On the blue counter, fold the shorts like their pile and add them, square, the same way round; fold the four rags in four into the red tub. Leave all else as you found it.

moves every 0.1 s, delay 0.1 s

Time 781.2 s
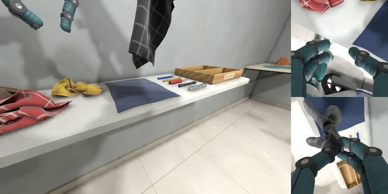C524 R507443338492595530475469592000t500494646i512506649m488502646e576420302 L452487310500600500558500582030t500524646i512477646m488477646e396429260 E485525

hold
hold
hold
hold
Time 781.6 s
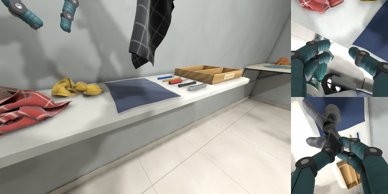C524 R507443338492595530475469592000t500494646i512506649m488502646e576420302 L452487310500600500558500582030t500524646i512477646m488477646e396429260 E485525

hold
hold
hold
hold
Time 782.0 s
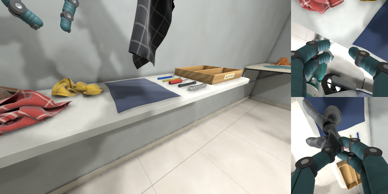C524 R507443338492595530475469592000t500494646i512506649m488502646e576420302 L452487310500600500558500582030t500524646i512477646m488477646e396429260 E485525

hold
hold
hold
hold
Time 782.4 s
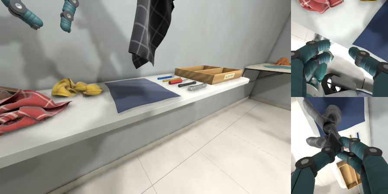C524 R507443338492595530475469592000t500494646i512506649m488502646e576420302 L452487310500600500558500582030t500524646i512477646m488477646e396429260 E485525

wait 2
B499501501
B497504502
B495508505
B491513507
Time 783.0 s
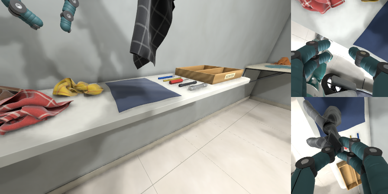C527 R504444335491595530474469591000t500494646i512506649m488502646e574420300 L449487306500600500556500583030t500524646i512477646m488477646e394429255 E485525

B488518510
B485522513
R499499499 B483525515
B481528516
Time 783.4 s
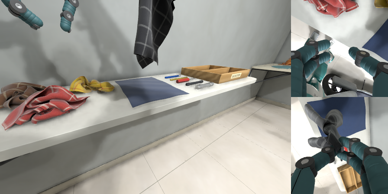C525 R507444336492595530475469592000t500494646i512506649m488502646e578421301 L453488308500600500558500582030t500524646i512477646m488477646e398430260 E485525

B479531518
B477533519
B475535520
B475536521
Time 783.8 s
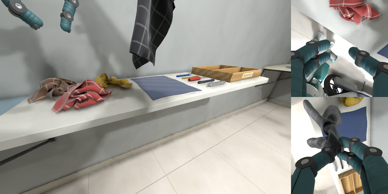C525 R503443335492595530475469592000t500494646i512506649m488502646e575420301 L448486307500600500557500582030t500524646i512477646m488477646e395429260 E485525

B475536521
B475535521
Rt500530480 B476535520
B477534519
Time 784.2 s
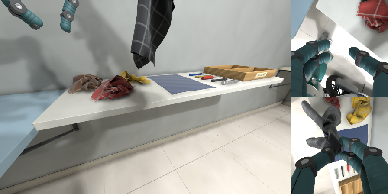C525 R503441332492595530474469591000t500494646i512506649m488502646e572418297 L448484303500600500556500583030t500524646i512477646m488477646e393427252 E485525

B478532518
B480528517
B482525515
B485522513
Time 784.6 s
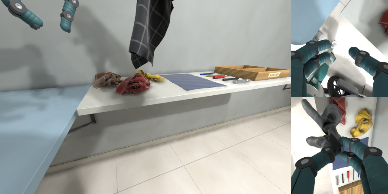C525 R503445336492595530474469592000t500494646i512506649m488502646e575422302 L449489307500600500557500582030t500524646i512477646m488477646e395431259 E485525

B487519511
B490515509
B493510506
B496505503
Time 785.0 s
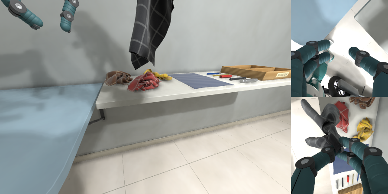C525 R507445336492595530475469592000t500494646i512506649m488502646e577423301 L452489308500600500558499582030t500524646i512477646m488477646e397432259 E485525

B499502501
B501503502
B502506504
B503510506
